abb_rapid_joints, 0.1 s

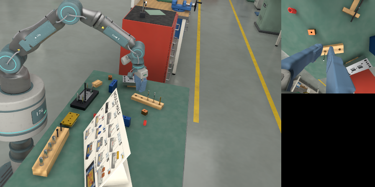R joints -16 43 80 7 49 -37, 676 210 125, 11 13 -99, -75 66 0, 17. Torso joints 195. Base. Camera 906 -1093 924, -14 83 -53, 97 23 11
MoveAbsJ [-16.1,42.7,80.2,7.1,49.2,-37.0], vmax, fine, tool0;
g_MoveTo 17.1;
Set_torso [194.6];
Set_base [0.0,0.0,0.0];

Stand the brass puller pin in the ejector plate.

MoveAbsJ [-16.3,51.8,63.8,6.7,52.9,-29.0], vmax, fine, tool0;
Set_base [0.1,0.1,0.0];
